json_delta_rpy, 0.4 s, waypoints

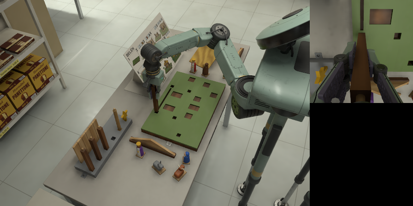R 645 50 156, 0 1 -100, -100 -1 0, 17. Base. Camera 164 861 1142, 34 -57 -74, -89 -45 -7

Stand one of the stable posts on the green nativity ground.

{"arm": {"position": {"x": 0.4, "y": -0.2, "z": -12.0}, "rotation": {"roll": 1.1, "pitch": -0.2, "yaw": -0.2}, "grip": 0.00}}
